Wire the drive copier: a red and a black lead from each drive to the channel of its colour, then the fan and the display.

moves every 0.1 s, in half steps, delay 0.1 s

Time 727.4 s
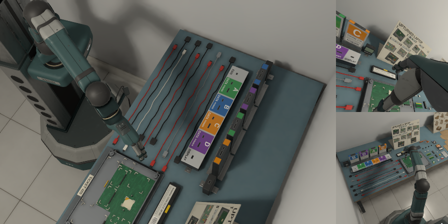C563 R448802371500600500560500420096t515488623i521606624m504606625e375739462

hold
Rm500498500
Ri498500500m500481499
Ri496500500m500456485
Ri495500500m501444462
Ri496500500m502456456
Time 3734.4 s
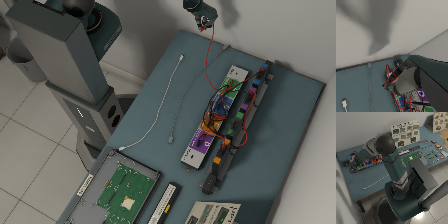C563 R511795486480598498598520504000t516541624i516560625m507545563e441668481

R529488402502528486500
R525488400500528487500
R520488397500528487500
R516486395497526487500
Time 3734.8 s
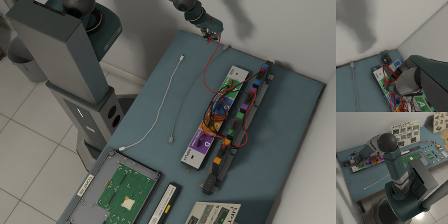C563 R518793467489599502598511483000t516541624i516560625m507545563e441668474

R509486393497526487500
R504486394497526487500
R502488393497526487500
R502490393497524490500
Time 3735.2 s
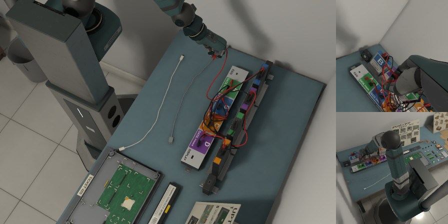C563 R520790445499600502594502465000t516541624i516560625m507545563e440668468

R504492394495522491500
R510496394495520491500
R521504398495516494500
R532516405495510497500
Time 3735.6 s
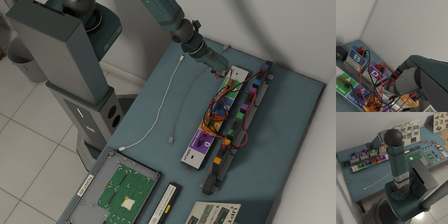C563 R523789424506600500587495451000t516541624i516560625m507545563e443672460

R542528415494504499500
R548538426494502502500
R545544441
R536546458
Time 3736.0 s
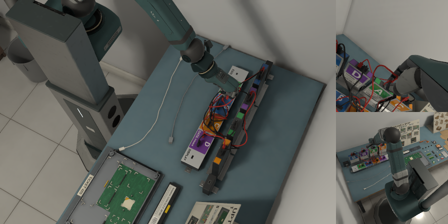C563 R532795407505600497585494448000t516541624i516560625m507545563e453681451

R527542476
R518534488
R509520495
hold
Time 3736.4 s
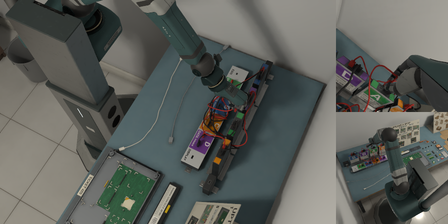C563 R537804402505600496585494448000t516541624i516560625m507545563e458688447

hold
hold
hold
R503506495496496501500
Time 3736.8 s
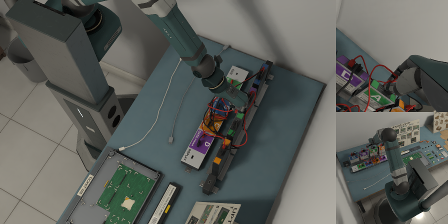C563 R537804402505600496585493448000t516541624i516560625m507545563e458688447

R507514489493492503500
R510524487
R512530486
R507528489
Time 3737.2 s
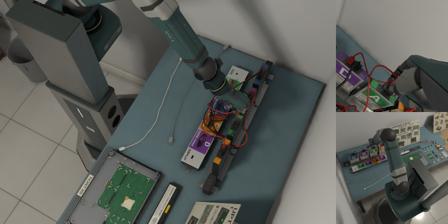C563 R539808400504600493587493451000t516541624i516560625m507545563e461692445

R503522495
R500514497
R500504500
hold
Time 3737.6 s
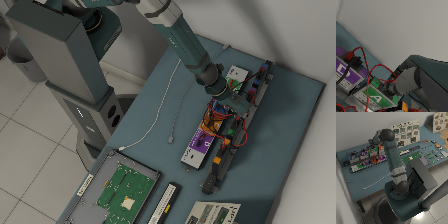C563 R539812398504600493587493451000t516541624i516560625m507545563e462694444

hold
R500500500
R499502498
R499504498
R500504500
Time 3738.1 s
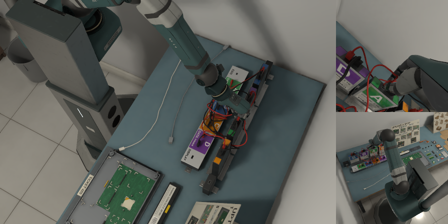C563 R539812398504600493587493451000t516541624i516560625m507545563e462694444

hold
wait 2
R498502501
hold
R500504500
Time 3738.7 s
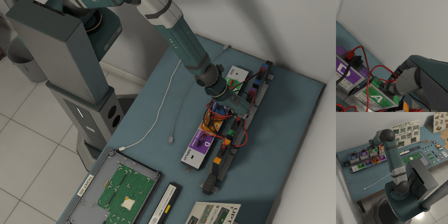C563 R539813398504600493587493451000t516541624i516560625m507545563e463695444

R500504500
hold
hold
hold
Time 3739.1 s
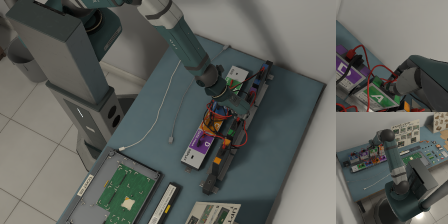C563 R539813398504600493587493451000t516541624i516560625m507545563e463695444

R500502500
R500506500
hold
hold
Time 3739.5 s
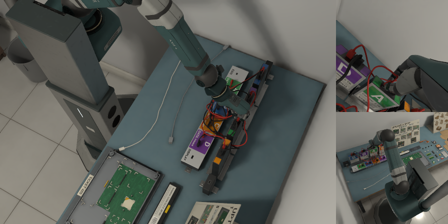C563 R539813398504600492587493451000t516541624i516560625m507545563e463695444

hold
R500506500
hold
hold
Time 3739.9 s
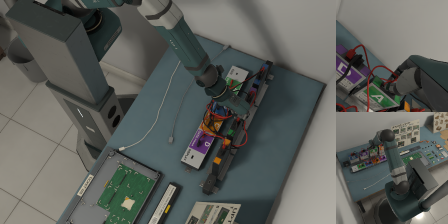C563 R539813398504600492587493451000t516542624i516560625m507545563e463695444

R500502500
R500498500
R496498498
R495498497
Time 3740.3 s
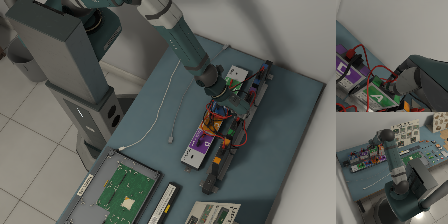C563 R539813398504600493587493451000t516541624i516560625m507545563e463695444

hold
R499502498500500500500
hold
hold
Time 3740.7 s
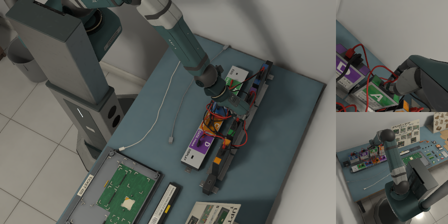C563 R539813398504600492587493451000t516541624i516560625m507545563e463695443

hold
R498502501
R497504500
R497506500
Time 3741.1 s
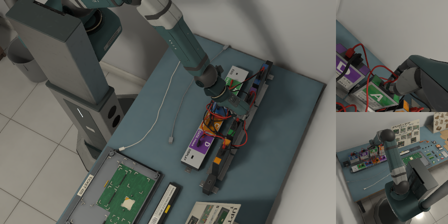C563 R539813398504600492587493451000t516542624i516560625m507545563e463695443

hold
R500506500
R500506500
hold
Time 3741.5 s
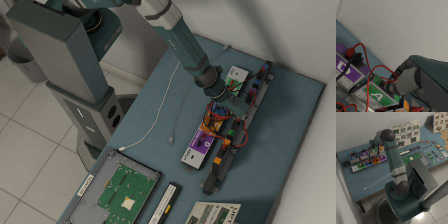C563 R539814398504600492587493451000t516542624i516560625m507545563e463695443

hold
hold
Rt502508497i501493498
R500506503
Rt501507497i500493498
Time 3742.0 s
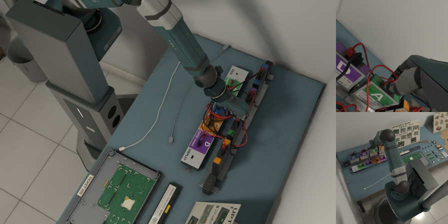C563 R539814398504600492587493451000t516542624i516560625m507545563e463695443

R501506504
R503506503500498500500
hold
Rt502506498
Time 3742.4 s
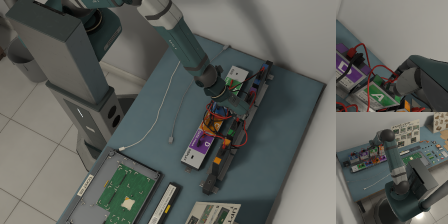C563 R539814398504600492587493451000t516542623i516561625m507545563e463695443

Ri501493498
R500504500
hold
hold
Rt502510496i502489496
Rt502513495i502486495
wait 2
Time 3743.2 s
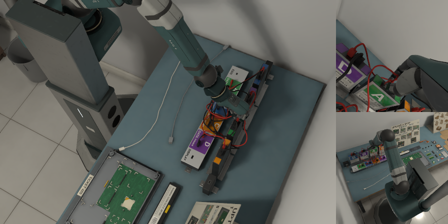C563 R539814398504600492587493451000t516543623i516560624m507545563e463695443

R500500500500500500500i502486495
R500496500
R500496497
R499496496
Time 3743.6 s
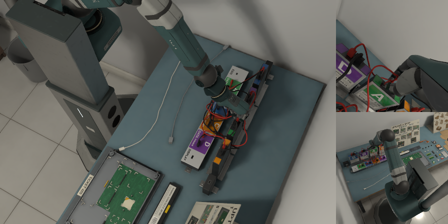C563 R539813398504600492587493451000t516542623i516560624m507545563e463695444

hold
R500502500
R500502500
hold
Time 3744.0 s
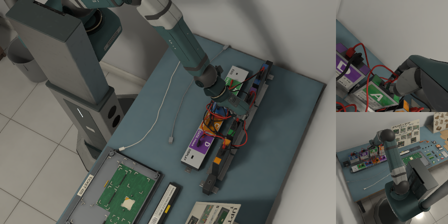C563 R539813398504600492587493451000t516542623i516560624m507545563e463695443

hold
hold
hold
R501502502
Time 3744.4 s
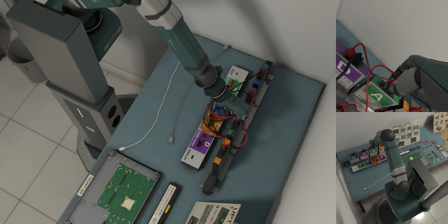C563 R539813398504600492587493451000t516542623i516560624m507545563e463695443

R501504502
R500506500
hold
hold
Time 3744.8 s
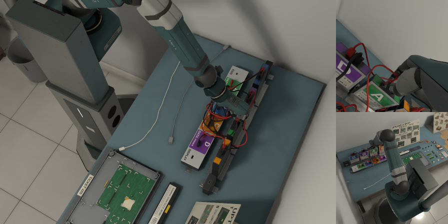C563 R539814398504600492587492451000t516542623i516560624m507545563e463695443

hold
R500500500
R500498500
R498498501498502494500
R497498503495502491500
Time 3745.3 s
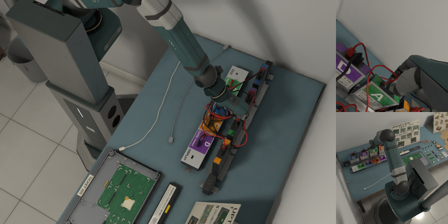C563 R539814398504600492587492451000t516542623i516560624m507545563e463695443

R498498501497500493500
hold
R500500500500500500500
hold
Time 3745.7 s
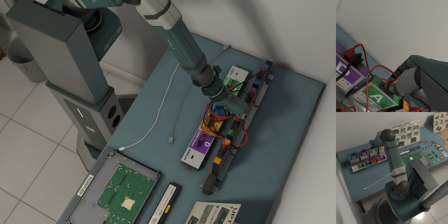C563 R539813398509599489586487451000t516542623i516560624m507545563e462695444

hold
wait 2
R499502498
hold
hold
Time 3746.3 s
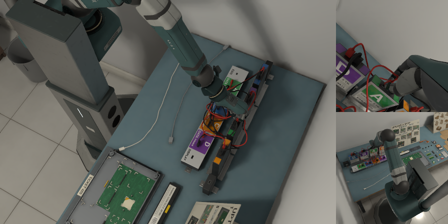C563 R538813398508599490586488451000t516542623i516560624m507545563e462695443

hold
R501502502
hold
R501504502
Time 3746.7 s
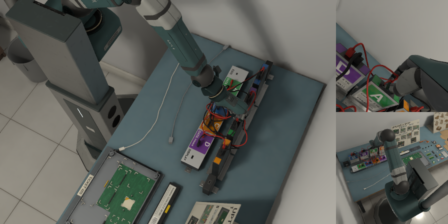C563 R538813398508599490586488451000t516542623i516560624m507545563e463695443

R500506500
R500506500
hold
hold
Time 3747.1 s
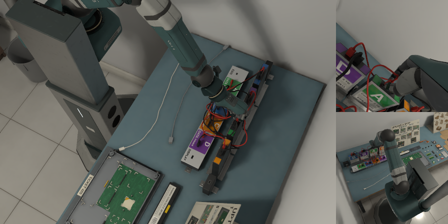C563 R538814398508599489586487451000t516542623i516560624m507545563e463695443

hold
R500506500
hold
hold
R500504500t502515494i503483494
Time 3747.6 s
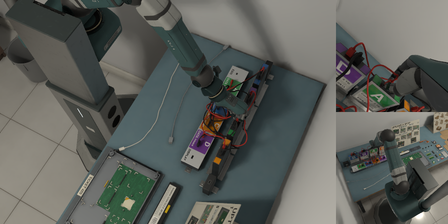C563 R538814398509599489586487451000t516542623i516560624m507545563e463695443

R500502500t502518492i504480492
Rt502519492
R502504499
Ri501480491
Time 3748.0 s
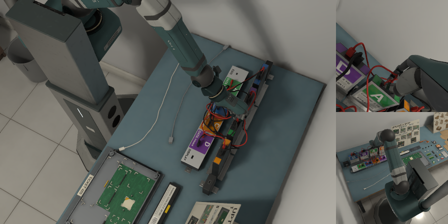C563 R538814398508599489586487451000t515543623i519559625m507545563e463695443

R499502498
R497502500
R498504501
hold
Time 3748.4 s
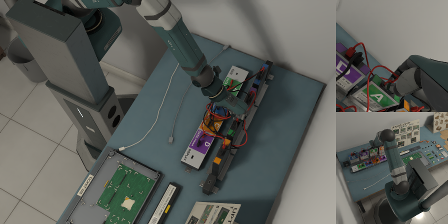C563 R538814398508599489586487451000t514542623i516559624m507545563e463695443

R501502502t505519492
hold
R499504498
hold
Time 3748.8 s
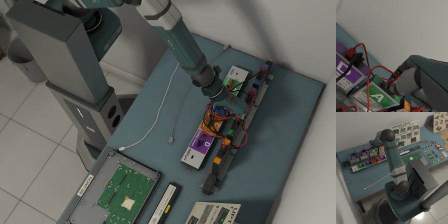C563 R538814398508599490586487451000t515542623i516559624m507545563e463695443

hold
hold
R501504502497496503500
R501504502495494504500
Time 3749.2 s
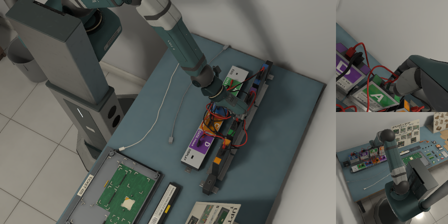C563 R538814398508599489587487452000t515542623i516559624m507545563e463695443

R501504502494494502500
R501504502496496501500
R498504501502502499500
R497504500507508497500
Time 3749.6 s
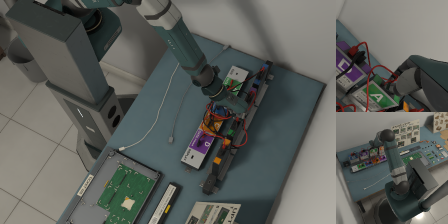C563 R538814398508599487588487454000t516542623i516559624m507545563e463695444

R497504497510512497500
R498504494509512495500
R500504497503504497500
R503504500497496503500
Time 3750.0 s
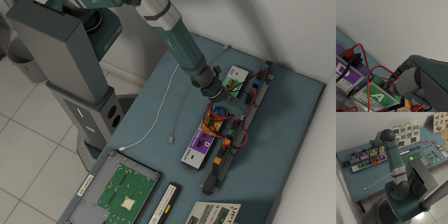C563 R538814398510599492584487448000t516542623i516559624m507545563e463695443

R503506503495494504500
R501506502497496503500
R500504500
hold
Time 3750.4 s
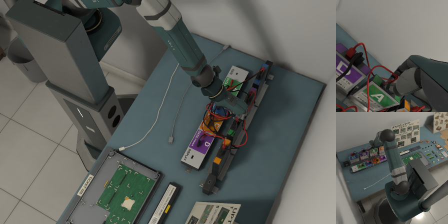C563 R538814398509599490586487451000t516542623i516559624m507545563e463695443

hold
R501506502497496503500t504522490i504479491
R503506500495494504500t504523489i504478490
R501506502495494504500
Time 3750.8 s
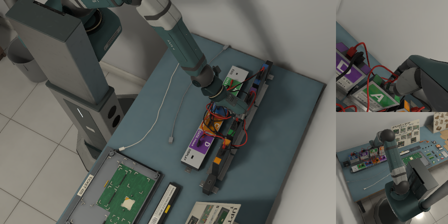C563 R538814398508599488587487453000t516542623i517559624m507545563e463695443

hold
R498508501502502499500
R497508500506508498500
R497508497509510495500t504522490i502477489
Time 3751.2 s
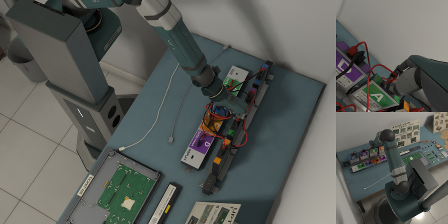C563 R538814398508599489587487452000t516543623i519559624m507545563e463695443

R499508496507510497500
R502510499503504500500
R503510500498496501500
R501510502497494503500
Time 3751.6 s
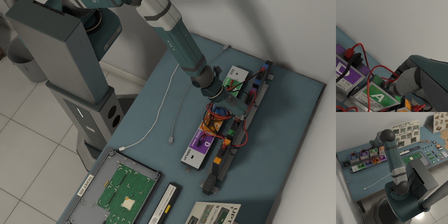C563 R538814398509599491585487449000t516542623i516559624m507545563e463695443

R500510500497496503500
R500510500
hold
hold
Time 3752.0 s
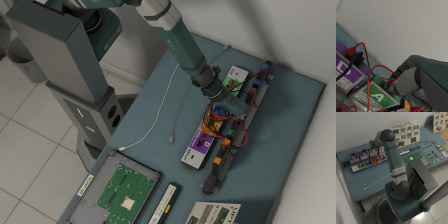C563 R538814398509599489586487451000t516542623i516559624m507545563e463695443

R500512500498498501500t505526487i505474488
R500512500497496503500i505474487
R500512500498496504500t505527486
R500512500i505473487
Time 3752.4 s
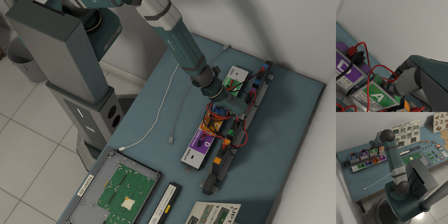C563 R538814398508599488587487453000t516543623i517559624m507545563e463695443

R500514500503502500500
R499514498504506499500
R497514497506506498500
R497514497506506498500
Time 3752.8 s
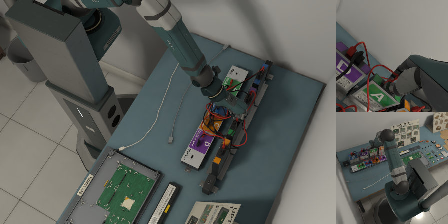C563 R538815398509599490586487450000t516543623i516559624m507545563e463695443

R499514498503502500500
R502516499500498503500t505526487
R500516500497496503500
R500516500
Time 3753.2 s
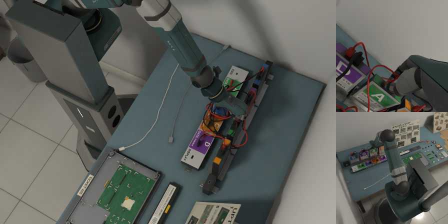C563 R538815398509599490586487450000t516543623i516559624m507545563e463696443

hold
hold
R500516500500498503500t505528486i506471485
R500516500498496504500t505530484i506469483
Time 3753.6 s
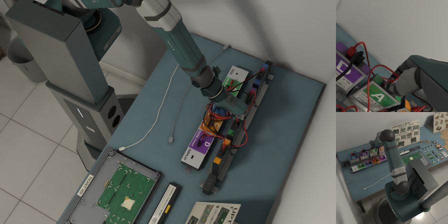C563 R538815398509599489586487451000t516543623i516559624m507545563e463696443

R500516500498496504500
R500518500
R498518501501502502500
R497518500504504499500
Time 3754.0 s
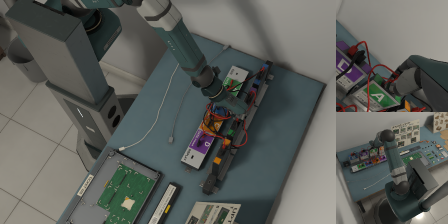C563 R538815398509599488587487452000t516543623i516559624m507545563e463696443

R497518497504506499500
R497518497506506501500
R499520498
R500520500500498503500
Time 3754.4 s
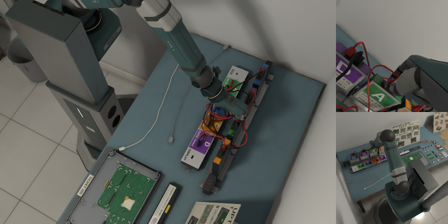C563 R538815398510599490585487449000t516543623i516559624m507545563e463696443

Rt504531482i506469484
R500520500500498503500
R500520500500498503500
hold
